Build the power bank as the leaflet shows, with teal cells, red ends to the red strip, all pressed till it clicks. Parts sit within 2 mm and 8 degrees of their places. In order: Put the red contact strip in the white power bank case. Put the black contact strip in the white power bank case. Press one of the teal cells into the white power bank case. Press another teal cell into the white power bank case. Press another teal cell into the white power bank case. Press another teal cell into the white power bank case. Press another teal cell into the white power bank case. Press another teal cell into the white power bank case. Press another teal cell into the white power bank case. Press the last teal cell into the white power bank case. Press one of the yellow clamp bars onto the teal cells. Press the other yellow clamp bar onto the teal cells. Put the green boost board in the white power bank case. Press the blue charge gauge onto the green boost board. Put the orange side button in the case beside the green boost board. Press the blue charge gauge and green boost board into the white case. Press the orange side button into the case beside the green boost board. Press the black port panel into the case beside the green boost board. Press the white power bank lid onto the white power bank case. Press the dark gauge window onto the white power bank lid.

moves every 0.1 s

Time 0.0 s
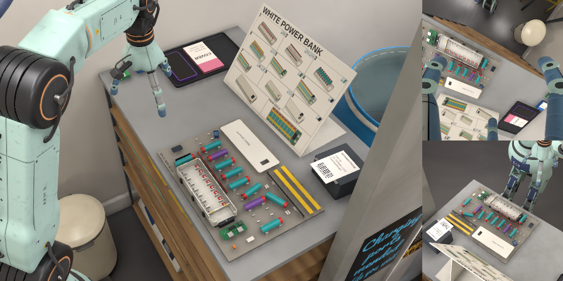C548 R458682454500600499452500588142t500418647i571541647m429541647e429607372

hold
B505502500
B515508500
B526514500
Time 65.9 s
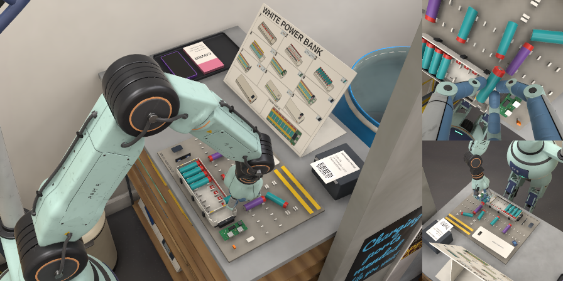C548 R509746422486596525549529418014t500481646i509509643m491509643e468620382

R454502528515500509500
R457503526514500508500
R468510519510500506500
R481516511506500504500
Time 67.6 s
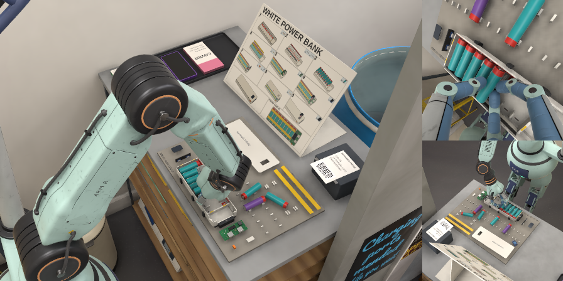C548 R491755433475587542544549425014t500481646i509509643m491509643e471624386

R499497500497500498500t500499500i508501503m492501503
R498489501492500495500t500498501i510502504m490502504
R497485503487500493500t500498501i510502504m490502504
R495487508485500492500i507501502m492501502
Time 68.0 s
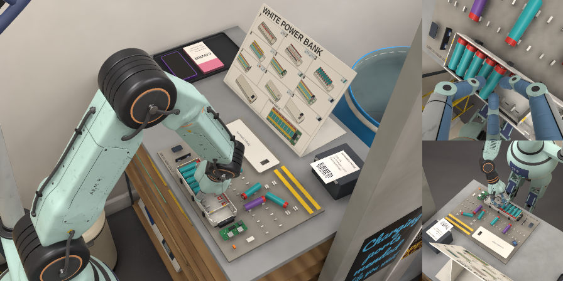C548 R491751433480593532547538420026t500479647i518511647m483511646e465620387

R494492511485500491500i505500501m494500501
R494495512485500491500i502500500m497500501
R496499510489500494500i499500500m500499500
R499504505495500497500i498500499m502500499
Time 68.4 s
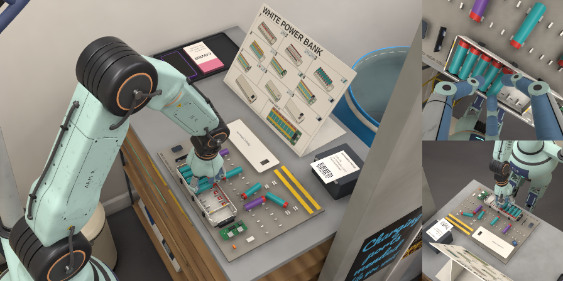C548 R489749437492599513550515415031t500478647i521511647m478511648e458618391

R500507501m503500499
R500508500i498500500
R499509500m503500500
R499508500
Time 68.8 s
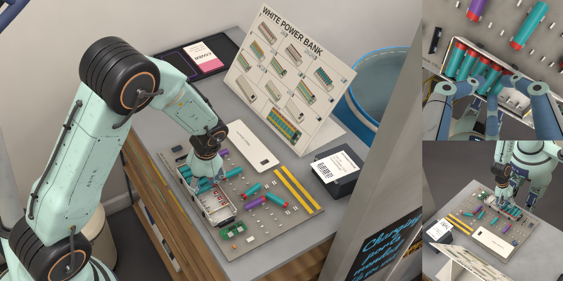C548 R489751437493599512550514415029t500478647i520511646m480511646e459619393

R499508500m503500500
hold
hold
R502499503500500500500t500496500i502504501m499504501
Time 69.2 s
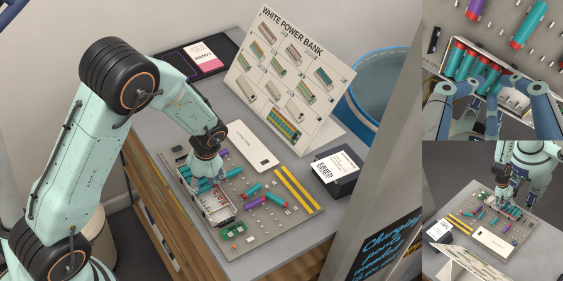C548 R489751437493599512550513414028t500478647i520510646m480510646e459619393

R508490506499500500500i503505501m498504501
R521487512497500499500m497503500
R534490517495500497500i502501500m497501500
R540497521494500496500m498500500
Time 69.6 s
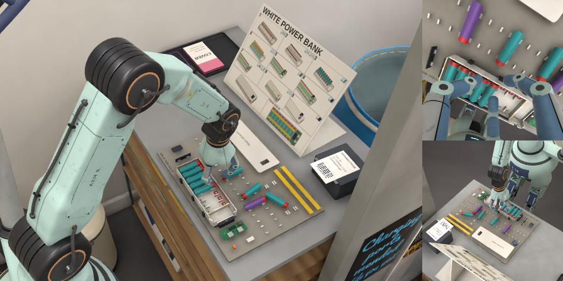C548 R500747443496600506550507414037t500474647i523514647m478514647e461621395

R538502521494500496500i501499500
R528508516495500497500
R515512509
R507508504499500499500
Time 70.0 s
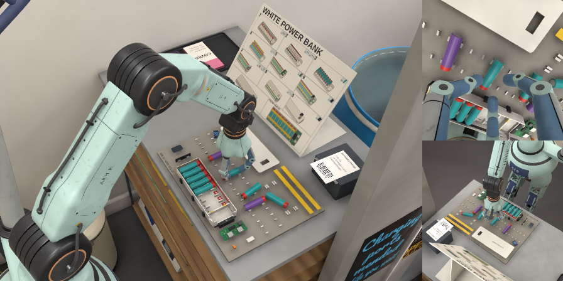C548 R511751449499600500551500414037t500474647i523513647m477513647e467629402

hold
hold
hold
R499508500
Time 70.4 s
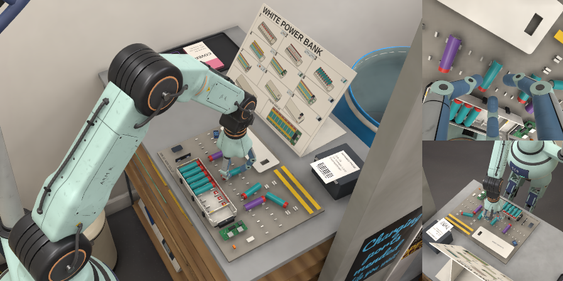C548 R511751449500600500551500414037t500474647i523513647m477513647e468629402

R499515500
R500517500
R501513501501500499500
R500507500
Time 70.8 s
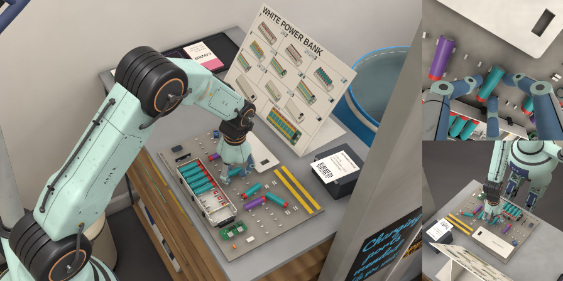C548 R511758449500600500551500414037t500474647i523513647m477513647e470632404

hold
R500500500
hold
Rt500507500i494497500m505497500
Rt500513500i489494500m510494500
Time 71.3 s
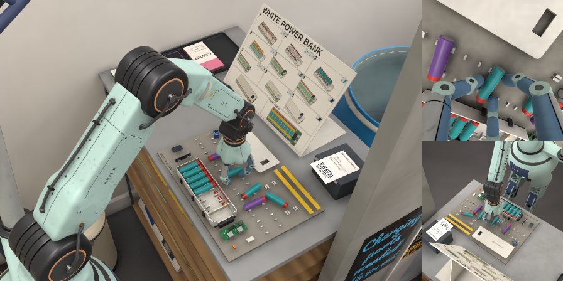C548 R511758449500600500551500414031t500478647i521512647m479512647e470632404

Ri489494500m511494500
Rt500501499i494496499m505497499
Rt500503498m504496499
Rt500510496i494494496m505495496
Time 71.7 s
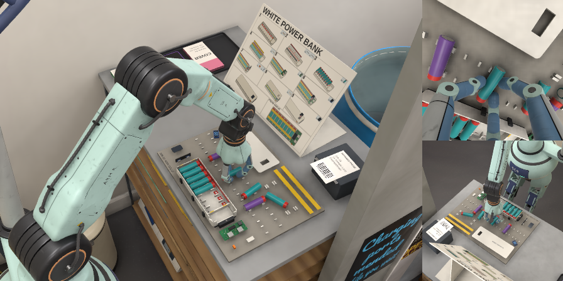C548 R511757449500600500551500414021t500480648i514510647m486510647e470632404

Rt500515495i489491493m510492494
Rt500517493i486490491m513490492
hold
R500499500i491490494
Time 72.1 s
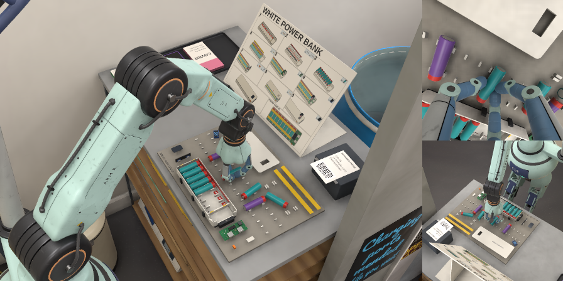C548 R511758449500600501551500414012t500481648i507509644m492509644e470632404

R500496500i493491495
R500483500
R499472499500496500500
R496474496501484501500
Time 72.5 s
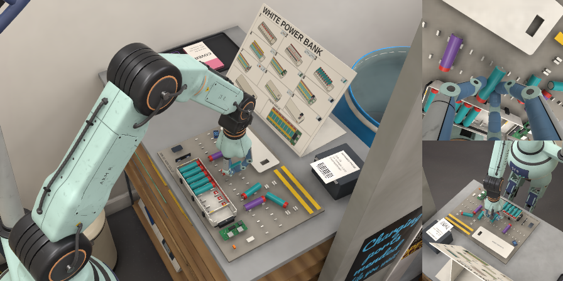C548 R510749449500600501555501417012t500481648i506509644m492509644e467629402

R494484494502471501500
R494492493503465501500
R494497493504464501500
R493500492504464500500
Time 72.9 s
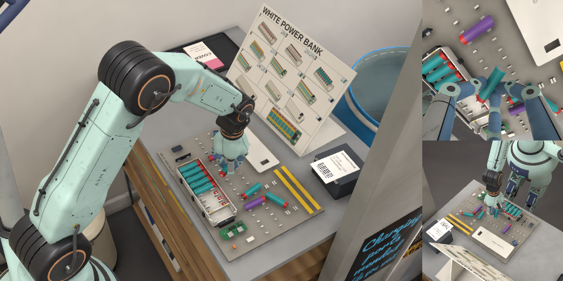C548 R507746446497600506590505456012t500481648i506509644m492509644e465624398

R493500492504464500500
R493500492504464500500
R493500493505463499500
R493500493505464498500
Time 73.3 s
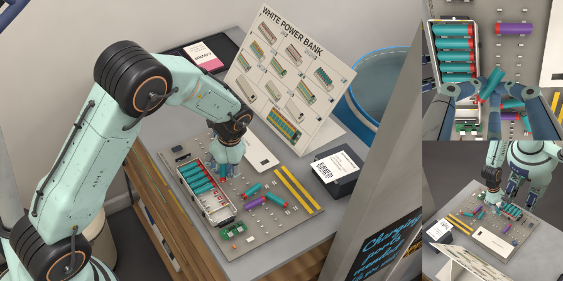C548 R504746443494599510600505508012t500481648i506509644m492509644e464622395

R493500492505464498500
R493500492506463498500
R493500493506464497500
R494500493506464496500
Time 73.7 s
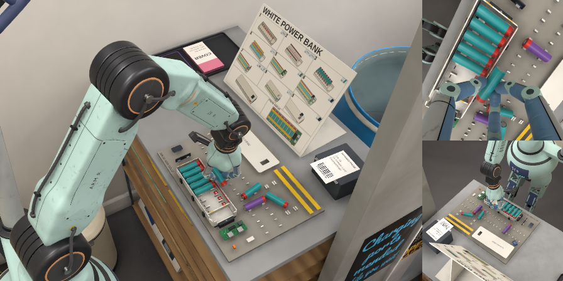C548 R501746440491598515581498559012t500481648i506509644m492509644e463620392

R493500492506464496500
R493500492507464496500
R493500492507464495500
R493500492507464494500
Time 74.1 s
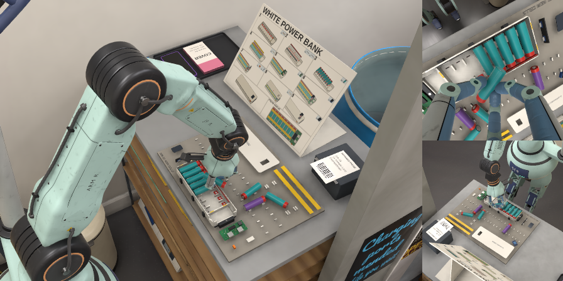C548 R498746436488597520539486591012t500481648i506509644m492509644e462619389

R493500493507464494500
R493501493507464494500
R493500492508464494500
R493500492508465493500
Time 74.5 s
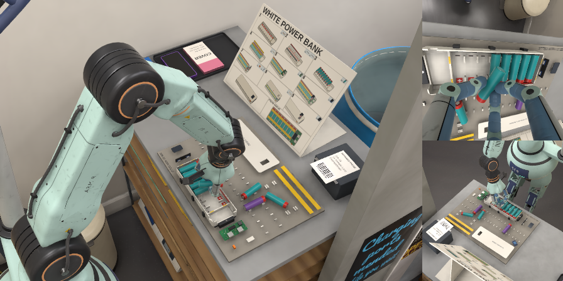C548 R495746433485596525486473595012t500481648i506509644m492509644e462617386

R494501493508467493500
R495507494506474494500
R497511496504483496500
R498508498502491498500
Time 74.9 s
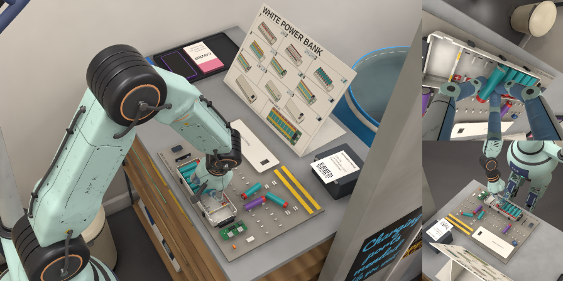C548 R493749431483595528453468582012t500481648i506509644m492509644e463618386

hold
hold
R500500500
R500501501
R500506500
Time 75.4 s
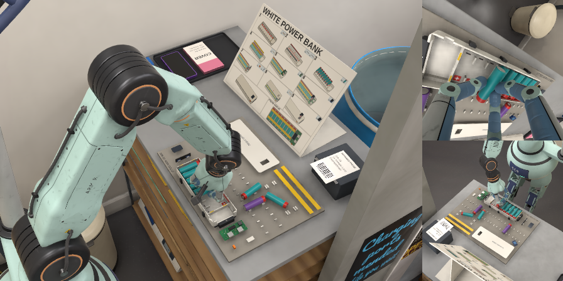C548 R493750431483595528452468582012t500481648i506509644m492509644e463618386

R500511500
R501511500
R501507500
hold
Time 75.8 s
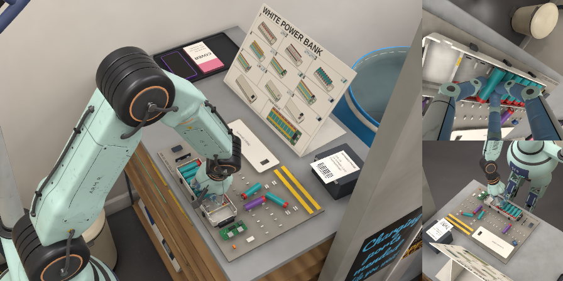C548 R493754431483595527452468582012t500481648i506509644m493509644e466620387

R500501500
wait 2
Rt500514493i495493496m505493496
Rt500507496i501497499m499497499
Rt500500498i509502502m491501502
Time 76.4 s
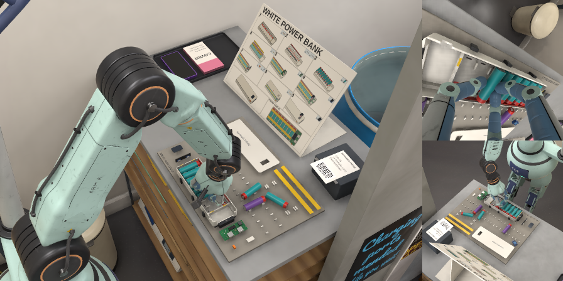C548 R493754431483595528452468582013t500481647i507510644m492510644e466620387

R500501500t500497499i512503503m489503503
Rt500497499i512503503m488502503
Ri512502503m488502503
R499499501498500499500i512501503m489501503
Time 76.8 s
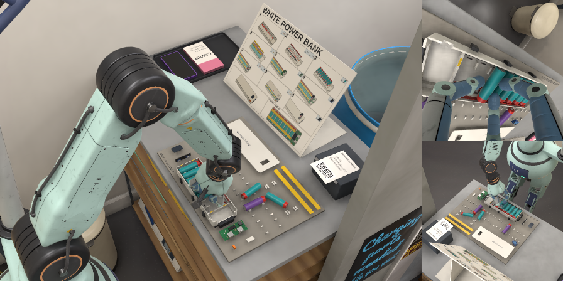C548 R493753431483595527452468582025t500478646i516512645m484511645e466620387

R499494502493500496500i511500503m490500503
R499491500488500494500i509500502m492500502
R501491498486500492500i501500501m499500501
R502494496486500492500t500501500i496500499m504500499
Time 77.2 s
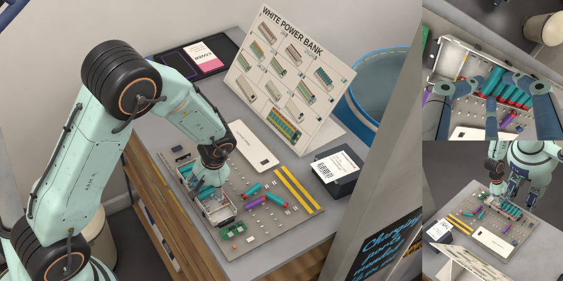C548 R493750430493599511450487585035t500477646i524512648m476511648e461618389

R503496495487500492500i494500499m505500499
R503499496490501494500
R502504498
R501507500
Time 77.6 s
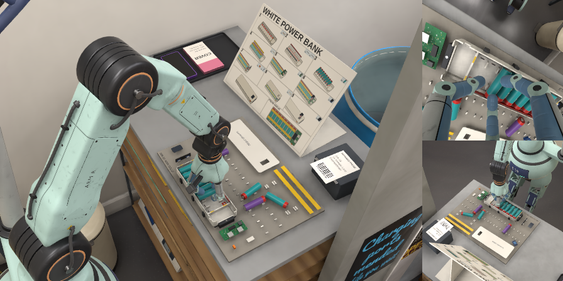C548 R495750428500600500450500587028t500478646i520511647m480511646e459618391

R500508500m501500500
R499509500i499500500
R499509500
R500508500
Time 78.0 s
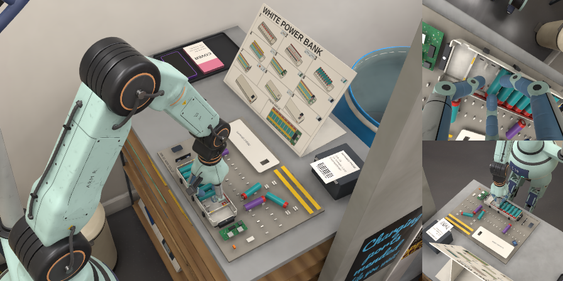C548 R495752429500600500450500587027t500478646i519510646m480510646e460618392

Ri499502501m501502501
hold
Ri499502502
hold
R502502499499501500500t500495500i503505502m496505502
R506492499499504500500i504506502m496506502
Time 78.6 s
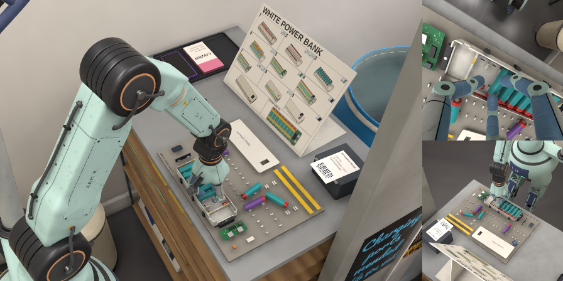C548 R495751428499600500451500587032t500476646i521512647m480512647e460619392

R517487500500512500500i505506501m495505501
R533488500500523500500i502501500m498501500
R545494500500531500500i500499499m500499499
R549498500500534500500i499498499m500498499
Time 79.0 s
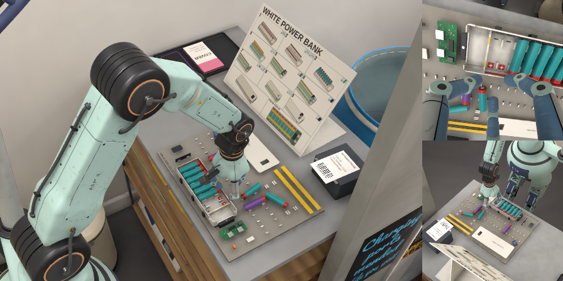C548 R510747429499600500486500599038t500473646i523515647m477514647e463620391

R548499500500535499500
R548500500500535499500i500499500m500499500
R548500500500534499500
R547501500500533499500
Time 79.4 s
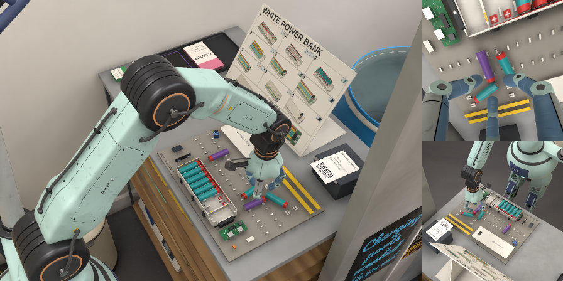C548 R531747429500600500537500593037t500473646i523514647m477513647e474628392

R540505500500528499500
R527512500500519500500
R514512500500511499500
R505506500
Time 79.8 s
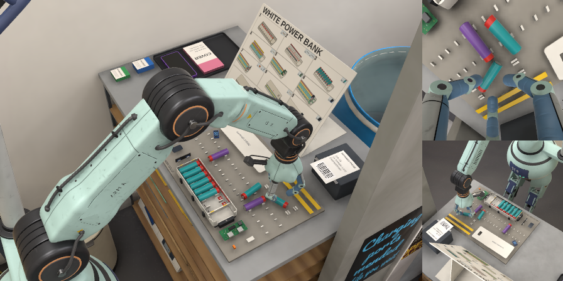C548 R542751429500600499560501580037t500473646i523513647m477513647e482636394

hold
hold
R500508500501499500500
R500515500
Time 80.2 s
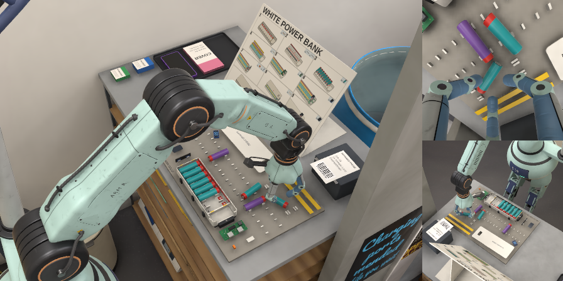C548 R542753429500600500559500581037t500473646i523513647m477513647e482637394

R500516499
R500512500
R499507500
hold
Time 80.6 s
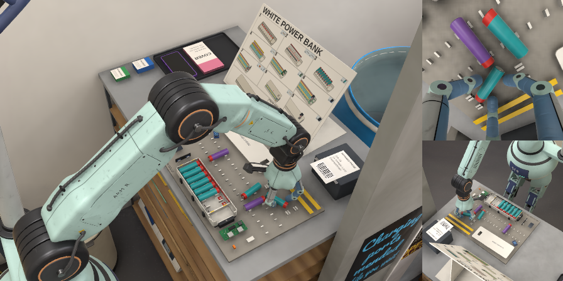C548 R542758429500600500559500581037t500473646i523513647m477513647e484639395

hold
R500500500
Rt500505500i495497500m505497500
Rt500511500i490494500m510494500
Rt500511501i489494500m511494500
Rt500501500i498498499m502499499
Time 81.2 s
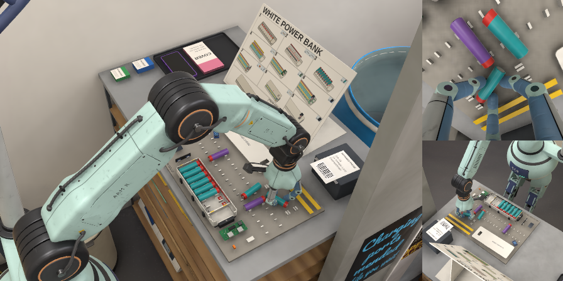C548 R542758429500600500559500581023t500480648i516510648m484510648e484639395

Rt500503497i495496496m505496496
Rt500508494i491493493m509493493
Rt500510495i490493494m511493494
R500499500t500511496i491493495m509493495
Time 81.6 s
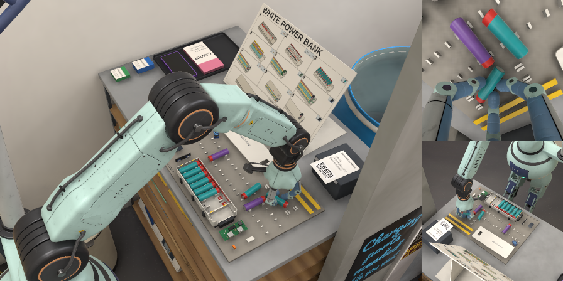C548 R542758429500600500559500581015t500480646i510508643m490508643e484639395

R500495500
R499483500500499500500
R495472499501496501500
R479474498504485502500
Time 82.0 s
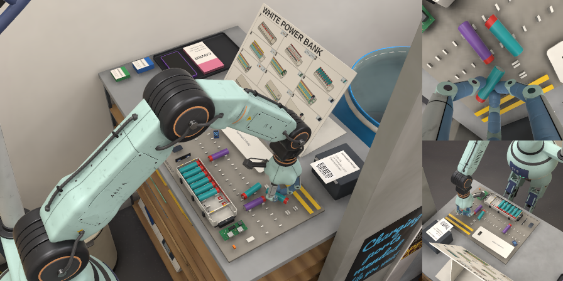C548 R541751429500600501557499582012t500480646i508508643m492508643e481635393

R463484498507473503500
R455492498509467502500
R452497497510465502500
R451500497511465501500
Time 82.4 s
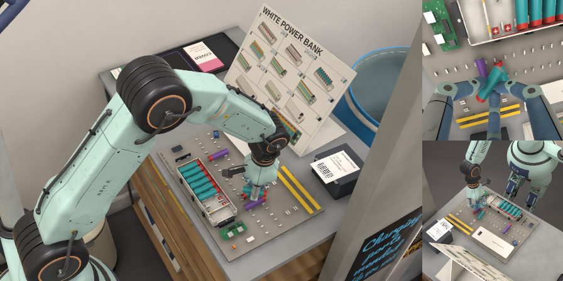C548 R522746428494599512514489598012t500480646i508508643m492508643e472624388

R453501497511466500500
R453501497512466499500
R456501498512468498500
R465506498509474498500
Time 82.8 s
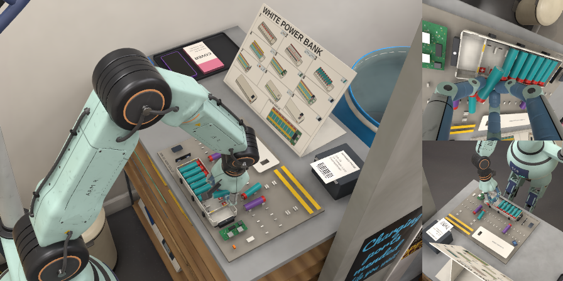C548 R502747427487596525466472590012t500480646i508508643m492508643e464618384

R478511498506484499500
R490509499503492500500
R497503500501497500500
hold
